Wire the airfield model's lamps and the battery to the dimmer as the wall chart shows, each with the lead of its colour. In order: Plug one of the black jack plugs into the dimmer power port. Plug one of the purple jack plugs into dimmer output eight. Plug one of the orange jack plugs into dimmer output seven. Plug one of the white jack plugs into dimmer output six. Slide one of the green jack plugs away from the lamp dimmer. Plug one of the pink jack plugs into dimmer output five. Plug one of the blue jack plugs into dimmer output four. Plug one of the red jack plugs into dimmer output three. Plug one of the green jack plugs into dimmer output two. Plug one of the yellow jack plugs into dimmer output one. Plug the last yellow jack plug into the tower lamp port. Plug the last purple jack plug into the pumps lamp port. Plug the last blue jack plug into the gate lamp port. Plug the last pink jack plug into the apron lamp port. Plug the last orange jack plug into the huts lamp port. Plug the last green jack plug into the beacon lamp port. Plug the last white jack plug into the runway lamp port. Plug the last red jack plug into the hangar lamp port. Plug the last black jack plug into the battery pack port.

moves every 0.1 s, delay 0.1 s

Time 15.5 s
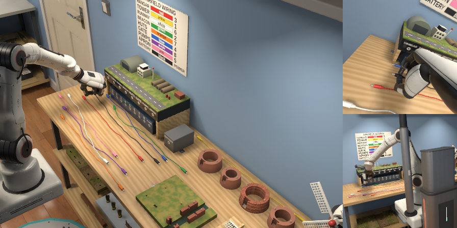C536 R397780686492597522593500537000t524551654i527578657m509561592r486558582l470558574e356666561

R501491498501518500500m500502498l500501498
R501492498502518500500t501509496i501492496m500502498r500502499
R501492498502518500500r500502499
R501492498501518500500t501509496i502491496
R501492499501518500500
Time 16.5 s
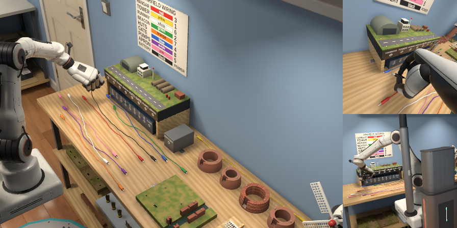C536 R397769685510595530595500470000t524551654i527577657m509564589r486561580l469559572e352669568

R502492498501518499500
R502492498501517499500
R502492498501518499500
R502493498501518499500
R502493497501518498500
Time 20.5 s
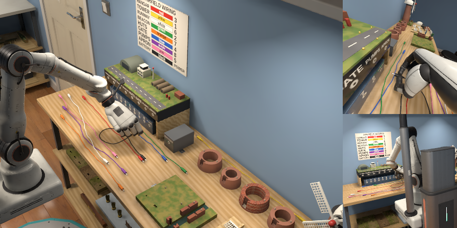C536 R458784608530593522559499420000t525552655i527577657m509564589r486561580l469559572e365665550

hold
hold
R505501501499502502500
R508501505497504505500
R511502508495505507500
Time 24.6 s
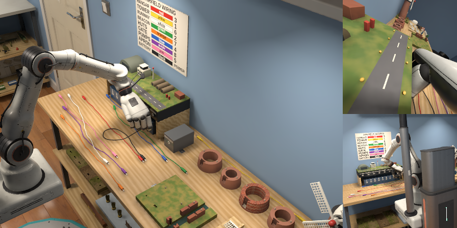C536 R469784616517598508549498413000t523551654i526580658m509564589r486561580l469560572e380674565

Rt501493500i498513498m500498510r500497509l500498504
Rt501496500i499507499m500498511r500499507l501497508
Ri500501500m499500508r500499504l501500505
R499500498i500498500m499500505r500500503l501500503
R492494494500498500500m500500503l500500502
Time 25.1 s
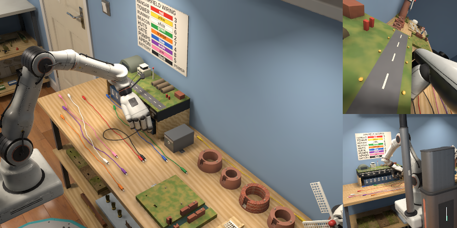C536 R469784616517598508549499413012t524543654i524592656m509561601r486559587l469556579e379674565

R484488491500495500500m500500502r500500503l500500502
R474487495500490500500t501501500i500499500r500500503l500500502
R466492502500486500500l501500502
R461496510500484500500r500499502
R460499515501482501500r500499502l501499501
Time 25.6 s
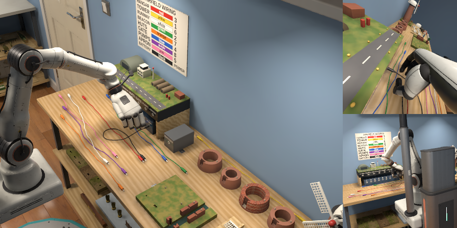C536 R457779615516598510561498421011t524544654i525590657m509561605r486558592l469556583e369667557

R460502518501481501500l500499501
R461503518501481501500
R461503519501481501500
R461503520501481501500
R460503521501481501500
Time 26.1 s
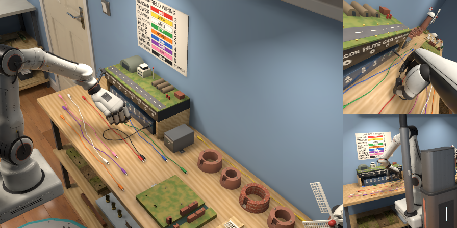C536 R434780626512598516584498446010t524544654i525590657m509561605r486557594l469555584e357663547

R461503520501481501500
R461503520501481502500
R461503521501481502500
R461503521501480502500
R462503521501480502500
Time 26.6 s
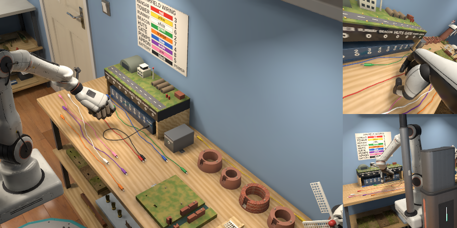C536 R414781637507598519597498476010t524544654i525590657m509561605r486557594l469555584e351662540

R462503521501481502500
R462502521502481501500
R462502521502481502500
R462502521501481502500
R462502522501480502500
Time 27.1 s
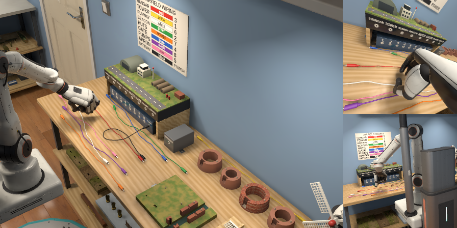C536 R391782650499598521599498512010t524544654i525590657m509561605r486557594l469555584e349661536

R462503522501481502500
R461503522501481502500
R462503521501481502500
R468505519501483502500
R476509515501486502500
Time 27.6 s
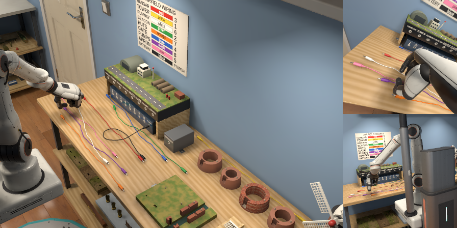C536 R368784662491598519589499546010t524544654i525590657m509561605r486557594l469555584e348661539

R487513508501491502500
R496514503501495501500
R501508501501498501500
hold
R503500499
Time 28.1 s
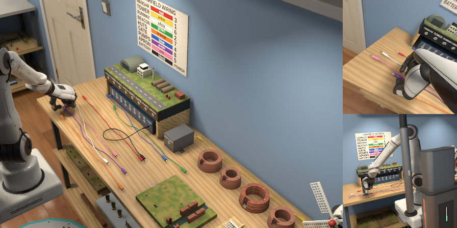C536 R358790668486598517579500562010t525544654i525590657m509561605r486557594l469555584e348662544

hold
hold
hold
R503499499
R504498500
hold
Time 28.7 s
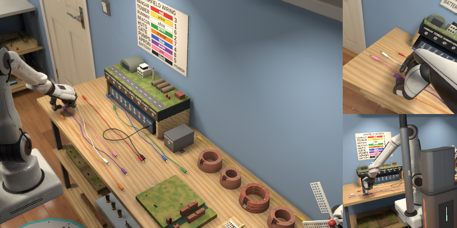C536 R358789668486597518579500562010t525544654i525590657m509561605r486557594l469555584e348662544

hold
hold
R502503499t500504500i501495500
R503506499500499500500
R503510499i501495500
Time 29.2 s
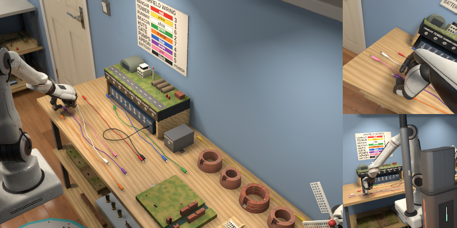C536 R358790668486597517578500562007t525546654i525588657m509561605r486557594l469555584e348662544

R503511499t500502500i500495500
R502508499t500502500i500495500
R502504499t500502501i500495500
R502503498t500503500i500501500
R502503498t500504500i500501500
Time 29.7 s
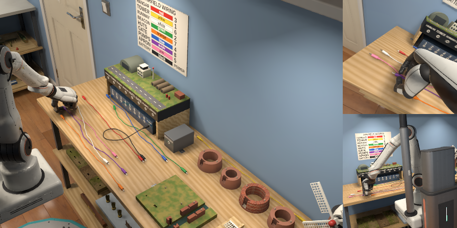C536 R359793668486597517578500562000t525550655i526581656m509561605r486557594l469555584e348662547

Rt500504500
Rt500504500
Rt500499500
Rt500502498i500497499m500500499r500500498l501500499
Rm500500497r500500497l501501498
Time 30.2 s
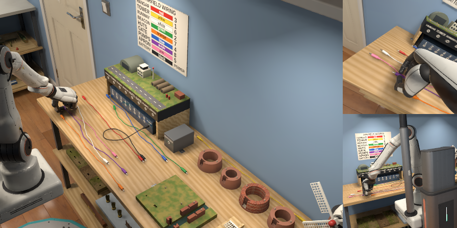C536 R359794668486597518578500562000t525553655i526582656m509562605r486557594l469555584e348663547

Rm500500496r500500496l501501497
Ri500498500r499501497
Rm500500498l500500498
Rm500500498r500501499
Rr500500499
hold
R502501498
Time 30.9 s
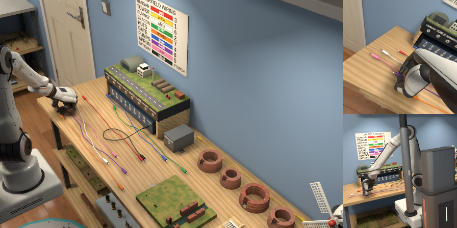C536 R359794668486597517578500562000t525554654i526581655m509562599r486558589l470556580e348663548

R502496498
R501490498
R501480499t500503499i500497499m500500499r500501499l500500499
R502472500m500501498r500501498l500501498
R503464499501504500500t501504499i501496499m500501497r500501497
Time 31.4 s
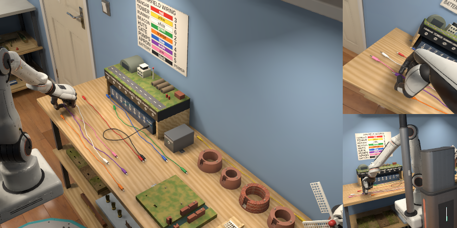C536 R359787668486597518578500562000t524554654i526581656m509562599r486558588l469556580e348662544

R504459497501508500500t501505498i501495498m500501497r500501497l501501498
R508455495501513499500t501506498m500500497r500501497l501501498
R515456491502517499500t501507497i501494497m500500497r500501497l501501498
R525465485502518499500i501493497m500500497r499501497l500500498
R535477479502518499500t500508496m500501497r499501497l500500498
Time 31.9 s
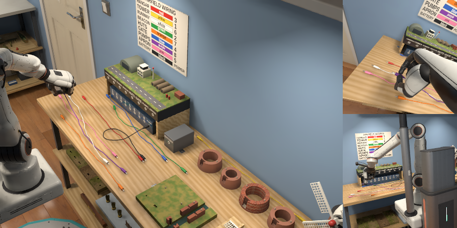C536 R363765665492597524590497543000t525555654i526581656m509563594r486559584l470558576e348661530

R541491476502518498500t501508496i502492496l500501498
R544501474502519498500t501509496m500501498r500501498l500501498
R545508474501519498500
R545511474501519497500
R545513474501519496500
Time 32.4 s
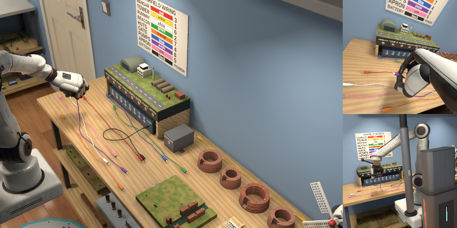C536 R384763653503596529599494511000t525555654i527580656m509564590r486561581l469559573e347662523

R545512475501519496500
R545513474501520496500
R544513474501520496500m500500499r500501499l501500499
R544512475500519496500
R545512475500519496500
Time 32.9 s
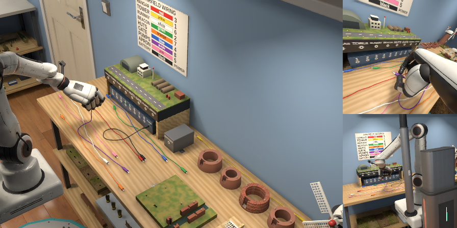C536 R407769639518594528596489476000t525555654i527580656m509564590r486561580l469559573e347661529

R544513476500519496500
R544513476500519496500
R544513476500519496500
R544513476499520496500
R544513476499519495500
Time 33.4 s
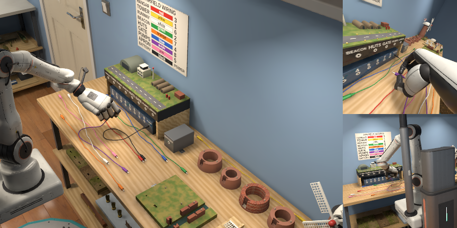C536 R429775626531593521582485445000t525555654i527580656m509564589r486561580l469559572e351662541

R544514477499519495500
R539514481499517496500
R534514487499514497500
R525513495499510497500
R517512501499506498500
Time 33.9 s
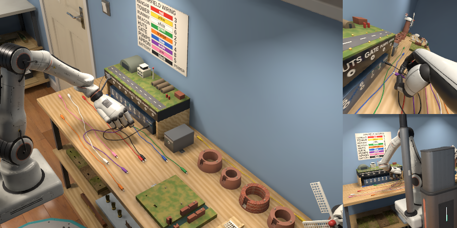C536 R449781616540591509561481423000t525555654i527580656m509564589r486561580l469559572e362665556

R509508501
R504504499
Rt500507497i500493497
Rt500504498i499495498m500500499r499500499
R502501499500500499500t501503498i500496498
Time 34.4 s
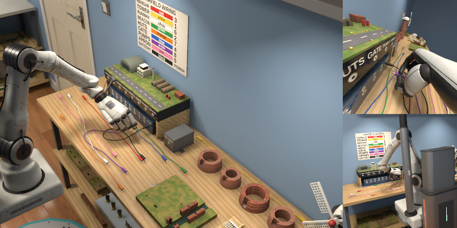C536 R452784617541591507558480421000t524555654i526580657m509564589r486561580l469559572e366668561

Rt501503498m500500501r499500500
R505501501499500501500r500500501l500500501
R510502505497501504500
R514503510496502506500
R517503512495502507500
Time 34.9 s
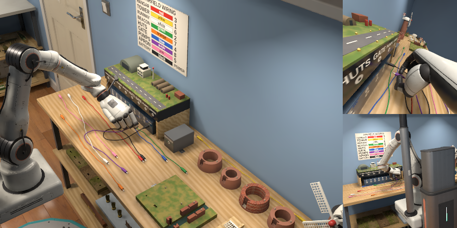C536 R454784619538592504558479421000t525554654i526580656m509564590r485561580l468559573e367669563

R516503510496501506500t501505498l501500500
R512502507t501506498i501495498r500500499
R507501504500500500500t501507497i501494497m500500499l501500499
R505500502
R504501500
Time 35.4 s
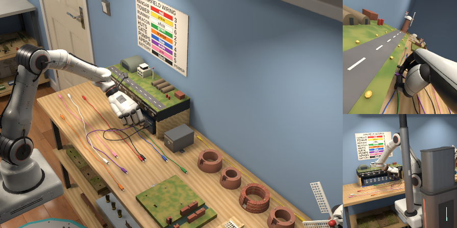C536 R460785623532595499557479421000t525555655i526580657m509564589r486561580l469559572e373673570

R504501500
Rt501508496i501493496
Ri502492496
hold
R503501500
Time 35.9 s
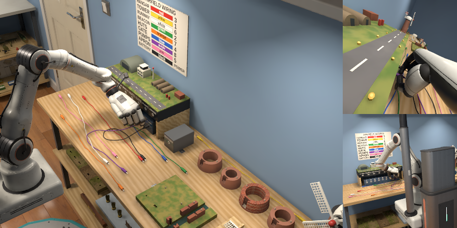C536 R460785623533595499557479421000t524555654i526580657m509564589r486561580l469559572e374674570

Rt502508496
R500501497
R495501493
R490501489501499498500t502506497i500494497r500501499
R488500488503498496500t501503498i500497498
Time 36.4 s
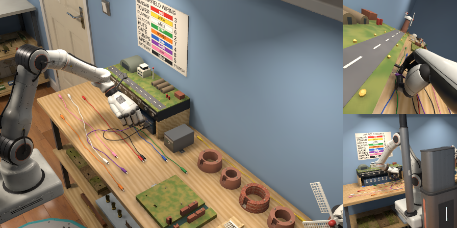C536 R459785622533594499558479421000t524555654i527580657m509564589r486561580l469559572e373673569

R488499487504498494500r499500500
R489499487504498494500m500500501
R492500490503499496500t501505498i500496498
R497501495502500498500i501495498r500501500
R501501498t502506498m500500499
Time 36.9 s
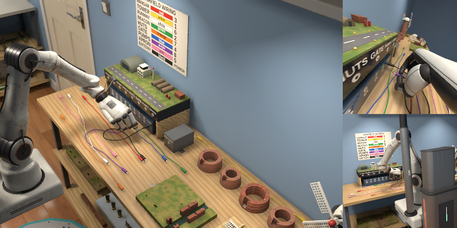C536 R453784618542591507558479421000t524555654i526580656m509564590r485561579l469559572e367668562

hold
hold
hold
hold
R501502498
R501503498
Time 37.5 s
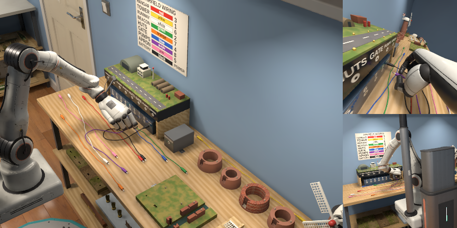C536 R453784617542591507558479421000t525555655i526580657m509564589r485561580l469559572e366668562

R501502498
hold
hold
R507501503498500502500
R512501507497499503500
R515501511497499505500
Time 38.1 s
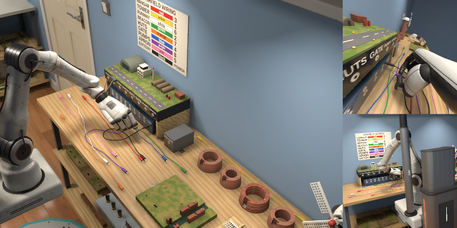C536 R453784618541591506558479421000t525555655i526580657m509564589r485561580l469559572e367669563

R515500511497500505500
R513500508498500503500
R509501505t502506497i501494497
R506501502
R504501501
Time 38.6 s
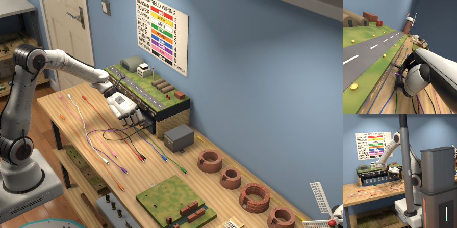C536 R459784623535594502560479423000t525555655i526580657m509564589r485561580l469559572e372672568

R504501501
hold
R502501499
hold
hold
R503501500t502511494i502490495m500500502r500499501l501500501
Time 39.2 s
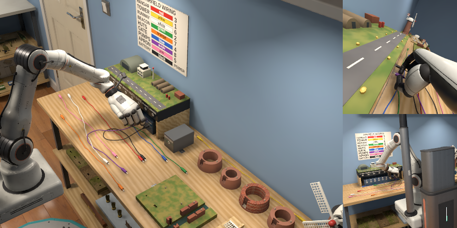C536 R461784624535594502560479423000t525555655i526580657m509564589r485561580l469559572e372672568

R505501501t503517490i503484491
Rt503519490i503483490m500500501
R504501501i503482490m500500499r500501499
R504500502l500500499
R504500502i502481489
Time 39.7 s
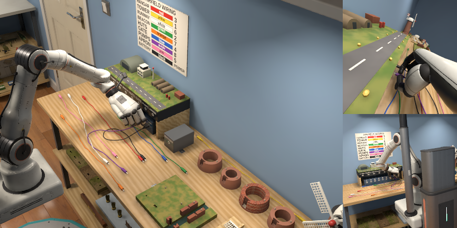C536 R462784624535594502560479423000t524556654i528581657m509564590r486561580l469559573e373673569

R505500504t504518490
R506501504
R506501503
R507501503
R507501503
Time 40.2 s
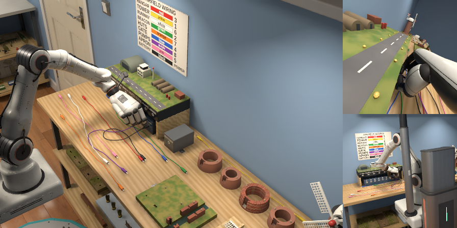C536 R462784626535594502560479422000t522556654i526581657m509564589r486561580l468559572e374674570

R507501503
hold
hold
R502500499t505514492i503486492
R499500497t502505498i501495498
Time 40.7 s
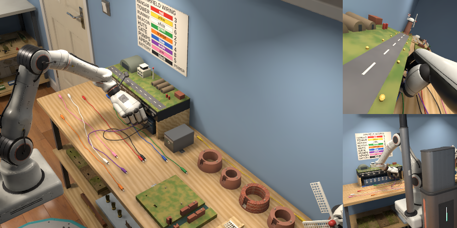C536 R463784626535594502560479422000t523556654i526581657m509564589r486561580l468559572e374674570

Rt500499500i500501500
R500501497t499499500
Rt499498500i499502500
Rt499497500i499503500
Rt500492500i499506499m500499502r500499502l500499502
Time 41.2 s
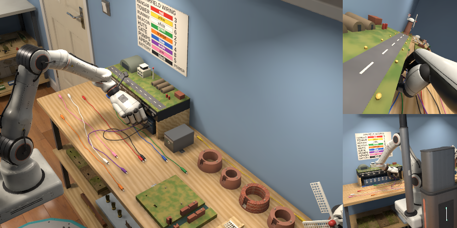C536 R463784626535594502560479423000t523554655i526582657m509564589r486561580l468559572e374673570

Rt501490500i499507500m500499508r500500505
Ri499504500m500497510r500499506l501498507
R500501498m500499510r500499504l501499504
Rt501499500m500500507r500496506l502497505
Rm500500503r500497505l502498504
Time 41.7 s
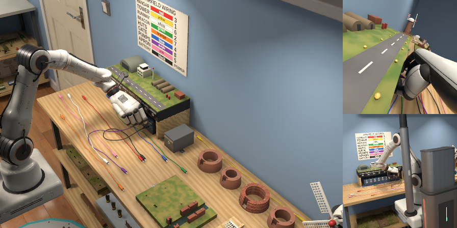C536 R463784626535594502560479423010t524544655i525589657m509561600r486560586l469557578e374673570

Rm499500503r500498505l501498504
Rr500500503
R498498496500499500500r500500503l500500502
R491491491500497500500m500501501l500501502
R481487490500494501500
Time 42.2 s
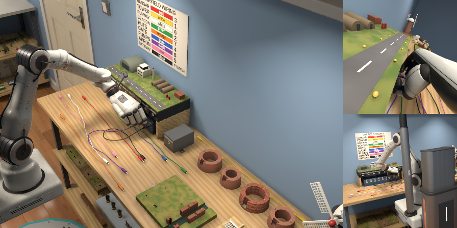C536 R462784625535594502560479423011t524544655i525590657m509561605r486557593l470554583e373673569

R472489493501489502500
R466494497501485502500
R462497501501483502500
R460499505501482503500
R460501507501482504500
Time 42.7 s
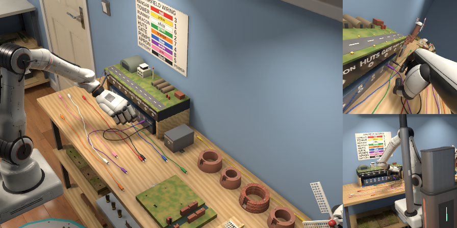C536 R445779624532594511576481438011t524544655i525590657m509562605r486557594l469555584e360665554

R461503508500482504500
R461504509500482504500
R461503509501482504500
R461503509501481504500
R462503509500481504500
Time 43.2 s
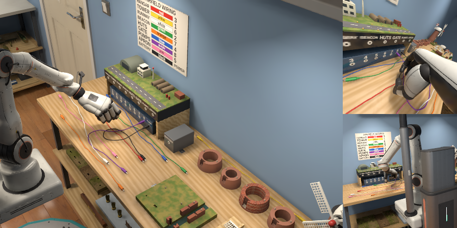C536 R421780630522595521594486468011t524544655i525590657m509562605r486557594l469555584e351662539

R462503510500482504500
R462503511500482504500
R462503511499481504500
R462503510499481504500
R462502510499481505500
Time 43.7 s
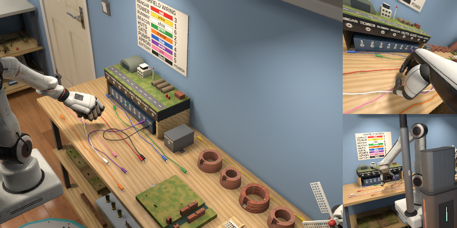C536 R398782637509597524599490502011t524544655i525590657m509562605r486557594l469555584e347661528

R461502511499481505500
R461502512499482504500
R461503512499481504500
R461502512499481504500
R465504510499483504500
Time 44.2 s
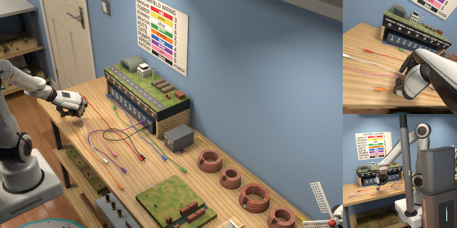C536 R375783643496597523593495536011t524544655i525590657m509562605r486557594l469555584e347662522

R470507509499485503500
R480511506499488503500
R492513503499492502500
R499511501500496502500
R502506500
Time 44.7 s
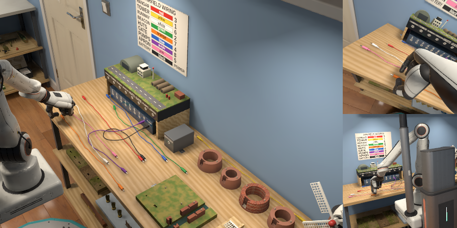C536 R360788648489598518582499558011t524544655i525590657m509562605r486557594l469555584e348662525

hold
hold
hold
hold
R504499500
R505498500
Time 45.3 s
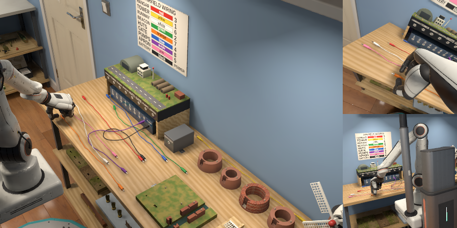C536 R359790648487597518581500559011t524544655i525590657m509562605r486557594l469555584e348662526

R504498500
hold
hold
Ri500499500
R503503499t500505500i501494500
R504506499
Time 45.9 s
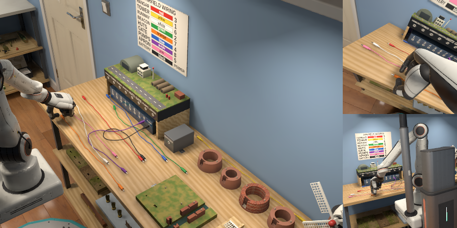C536 R360789648487597518581500559011t524544655i525590657m509562605r486557594l469555584e348662526

R504509499i501494500
R503510498t500503500i501494500
R503508499i501494500
R503504499t500503499i500494499
R503502499t500504499i500494499
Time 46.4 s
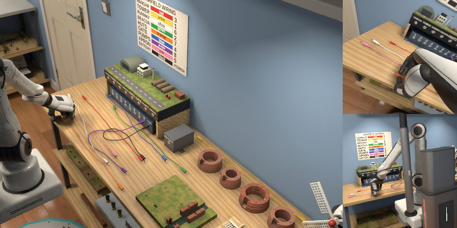C536 R360793648487597518581500559000t525550655i526580657m509562605r486557594l469555584e348661530

Rt500501499i500497498
Rt500505497i501493496m500500497r500501497l501501497
Rt501510495i502489493m500499495r500500496l501501496
Rt501512494i502488493r500500496
Rt502513495i503488494m500500495r500500496l501501496
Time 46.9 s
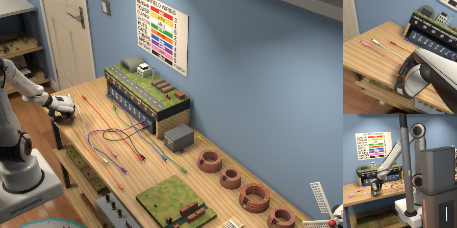C536 R360794648487597518581500559000t524551654i526577656m509562602r486557591l470556582e348661530

R503499499i502489494m500500495r500500496
R503494499t502511496i502490495m500500496r500501496l501501497
R503489500t501510496m500500496r500501496l500501497
R503481500t501509496m500500496r500501496l500501497
R503473499500501500500i501491495m500500496r499501496l500501497
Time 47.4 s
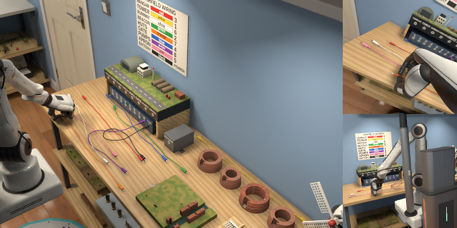C536 R360791648487597518581500558000t524552654i527577657m509561595r486558585l470558576e348661528

R503466498500504500500m500501497r499501497l500501497
R503462498501507500500m500501497r499501497
R505460497501512500500t501508496m500502498r500502498l500501499
R511461495501516500500
R520466493502517499500r500502499
